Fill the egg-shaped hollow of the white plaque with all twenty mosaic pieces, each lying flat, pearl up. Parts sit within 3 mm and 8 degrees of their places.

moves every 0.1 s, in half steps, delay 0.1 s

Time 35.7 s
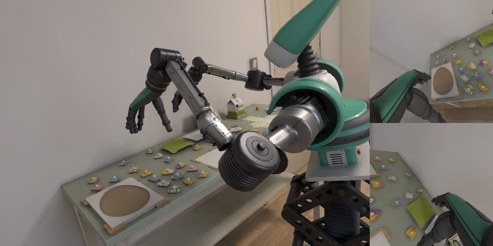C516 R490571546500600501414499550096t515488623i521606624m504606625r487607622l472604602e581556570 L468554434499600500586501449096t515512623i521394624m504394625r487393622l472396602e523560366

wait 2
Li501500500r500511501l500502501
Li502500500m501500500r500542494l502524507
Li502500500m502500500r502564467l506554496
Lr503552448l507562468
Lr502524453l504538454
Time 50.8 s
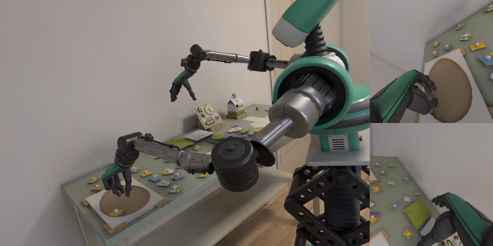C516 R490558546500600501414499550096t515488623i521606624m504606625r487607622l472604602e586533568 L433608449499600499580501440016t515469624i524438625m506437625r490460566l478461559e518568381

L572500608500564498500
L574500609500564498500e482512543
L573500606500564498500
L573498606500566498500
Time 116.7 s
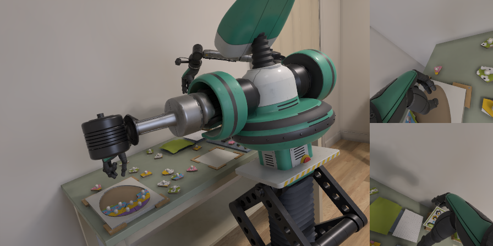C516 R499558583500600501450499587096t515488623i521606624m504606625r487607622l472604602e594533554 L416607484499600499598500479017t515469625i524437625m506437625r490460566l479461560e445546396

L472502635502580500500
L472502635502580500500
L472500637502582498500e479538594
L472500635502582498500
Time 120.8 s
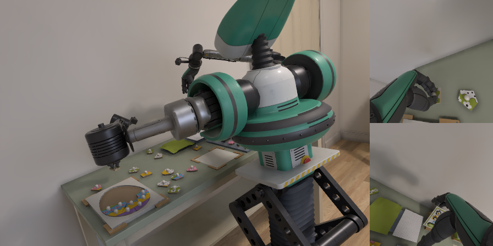C516 R499558583500600501450500587096t515488623i521606624m504606625r487607622l472604602e594533554 L407608497500600502595501469005t515462625i523442625m506442625r490459561l478460555e442551404

L507500364498410498500
L507500364497410497500
L508500362497410497500
L509500365497412497500
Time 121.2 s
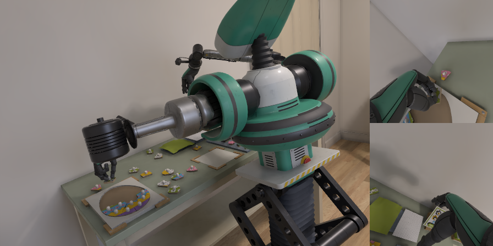C516 R499558583500600501450499587096t515488623i521606624m504606625r487607622l472604602e594533554 L408608470500600502595499531005t515462625i523442625m506442625r490459561l478460555e447545393

L509508375497416497500
L507520393497424497500
L505530431497450497500
L501534469498476498500
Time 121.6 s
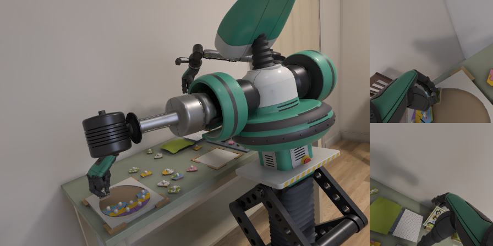C516 R499558583500600501450499587096t515488623i521606624m504606625r487607622l472604602e594533554 L410611449500600501569499573005t515462625i523442625m506442625r490459561l478460555e450540388

L499524494
hold
hold
hold
hold
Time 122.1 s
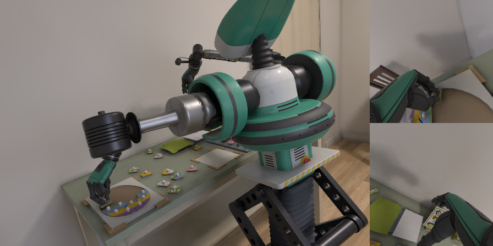C516 R499558583500600501450499587096t515488623i521606624m504606625r487607622l472604602e594533554 L410614448501600501567498575005t515462625i523442625m506442625r490459561l478460555e449541388

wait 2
L502502502500502502500t499497499i500503499
L502504502499502506500
L502512502
L502520500
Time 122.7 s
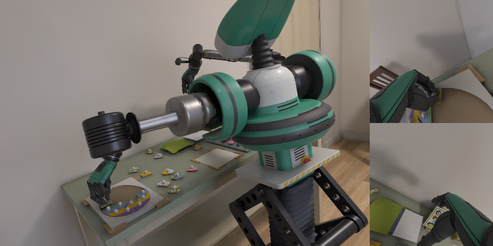C516 R499558583500600501450499587096t515488623i521606624m504606625r487607622l472604602e594533554 L410615448499600501567500574005t515463625i524443625m506442625r490459561l478460555e449542389

L499516496
L498508491
hold
Lt500497499i499501499m500502499
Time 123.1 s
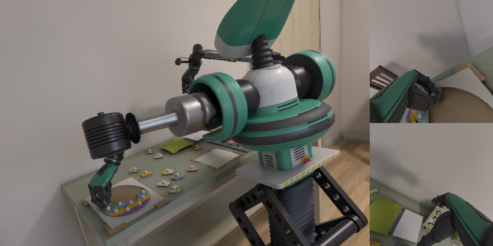C516 R499558583500600501450499587096t515488623i521606624m504606625r487607622l472604602e594533554 L410618448499600501567501574005t515463625i524443625m506443625r490459561l478460555e449542389

L500500500t500499500i500501500m500501500
Lt500501500i500499500m500499500
Lt500501500i500499500m500498500
Lt500502500i500498500m500498500
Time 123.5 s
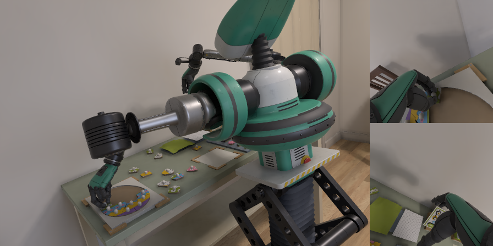C516 R499558583500600501450499587096t515488623i521606624m504606625r487607622l472604602e594533554 L410618448499600501567501574007t515464625i524442625m506441626r490459561l478460555e449542389

Lt500503500i500497500m500497500
Lt500506500i500495500m500496500r500500501l500500501
Lt500506500i500497500r500500502l500500502
Lt500506500
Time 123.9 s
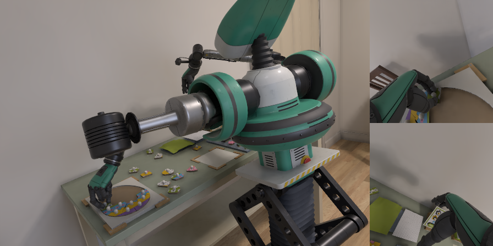C516 R499558583500600501450499587096t515488623i521606624m504606625r487607622l472604602e594533554 L410618448499600501567500574016t515468624i524437625m506437626r490459562l478460556e449542389

Lr500500502
L500498498500502500500t501502500r500500502l501500502
L500482500500506500500t501500500r500500502
L500466502500516500500t500498500r500500502
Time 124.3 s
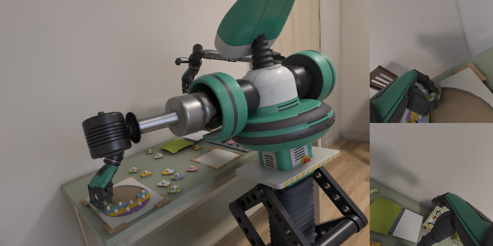C516 R499558583500600501450499587096t515488623i521606624m504606625r487607622l472604602e594533554 L409617447499600501568501573019t515472624i524437625m506437626r490459564l479460558e450541388

L494456511500544500500t500498500l500501501
L487456522498572500500r500501501e529474463
L478466534498588500500t500499500r500501501
L474482543500590500500
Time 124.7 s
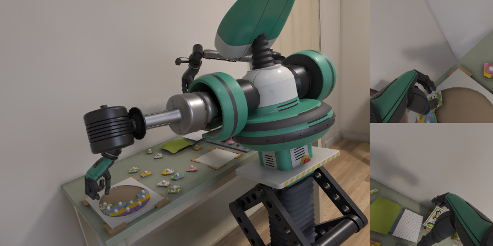C516 R499558583500600501450499586096t515488623i521606624m504606625r487607622l472604602e594533554 L407609452499600500593501537017t515470624i524437625m506437626r490460566l478461559e454536382

L475494550500592500500
L482498555500592500500
L498500555500592500500
L518500549500592498500
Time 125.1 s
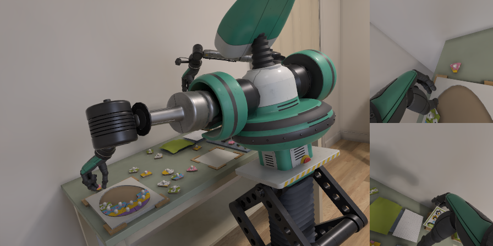C516 R499558583500600501450499587096t515488623i521606624m504606625r487607622l472604602e594533554 L404608462499600499596501474017t515469624i524437625m506437626r490460566l478461559e457533379

L536500541500592498500e515488487
L546498533500590498500e515488487
L552500524502588498500e512488490
L553498518502586498500e508492493
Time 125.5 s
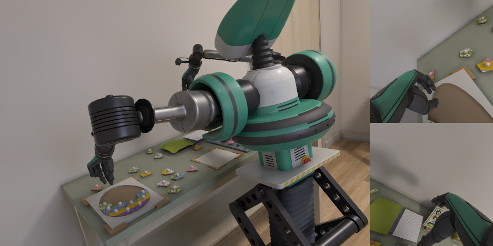C516 R499558583500600501450499587096t515488623i521606624m504606625r487607622l472604602e594533554 L412608469499600499561500421017t515469624i524437625m506437626r490460566l478461559e460531377

L553500512500584498500e503506495
L555500512501584496500e497522497
L557502511501586496500e489532504
L559500511501590496500e484532509
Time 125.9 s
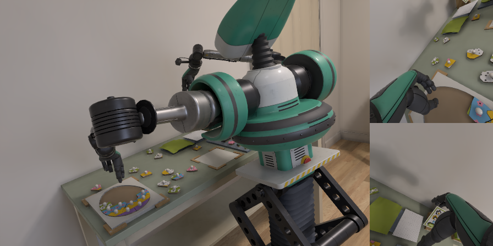C516 R499558583500600501450499586096t515488623i521606624m504606625r487607622l472604602e594533554 L423608472499600499507500400017t515469624i524437625m506437626r490460566l478461559e459534377

L562500508501592496500
L562500506499592496500
L562500506499592496500
L562500506499594496500
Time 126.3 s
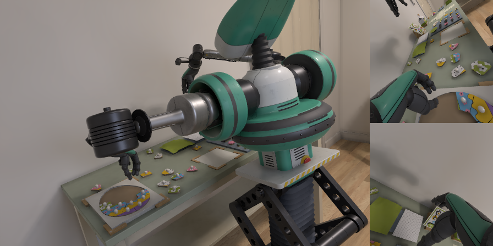C516 R499558583500600501450499587096t515488623i521606624m504606625r487607622l472604602e594533554 L435608473499600500446499416017t515469624i524437625m506437626r490460566l478461559e454539382

L562498506498594498500
L563498504498592498500
L563500504498592498500
L562500506498592498500
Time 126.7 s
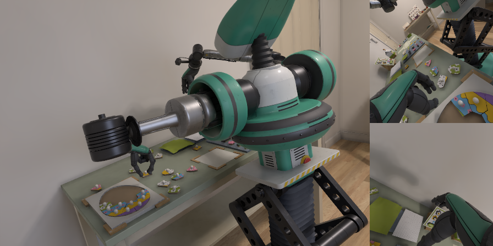C516 R499558583500600501450499587096t515488623i521606624m504606625r487607622l472604602e594533554 L447608474499600500406499467017t515469624i524437625m506437626r490460566l478461559e448544391

L558502505498590498500
L552504503498582498500
L540506503498564498500
L524510501498544500500
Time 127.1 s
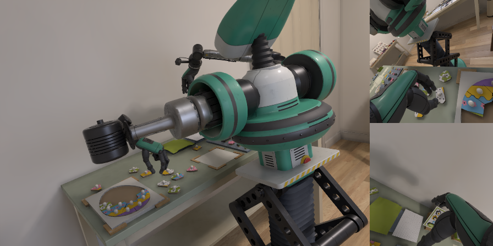C516 R499558583500600501450499587096t515488623i521606624m504606625r487607622l472604602e594533554 L458609475500600500403500523017t515469624i524437625m506437626r490460566l478461559e443550403

L510508500498524500500
L504504499
L500500500500502500500
hold
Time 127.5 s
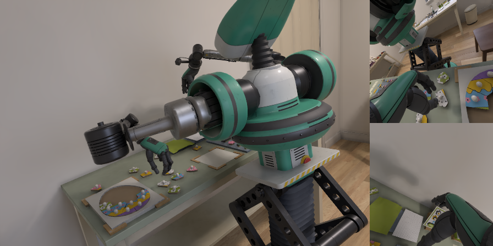C516 R499558583500600501450499587096t515488623i521606624m504606625r487607622l472604602e594533554 L459610475500600500406500534017t515469624i524437625m506437626r490460566l478461559e442551405

L500500500
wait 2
L500502498
L500518498
L500536498
L500544498
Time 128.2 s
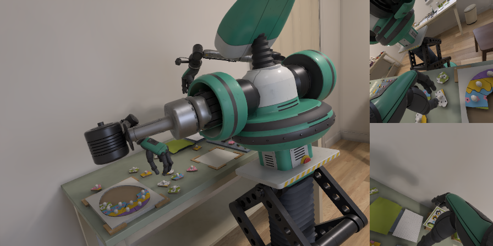C516 R499558583500600501450499587096t515488623i521606624m504606625r487607622l472604602e594533554 L459612474500600500406500534017t515469624i524437625m506437626r490460566l478461559e442552406

L500540498
L502528500
L502516500
hold
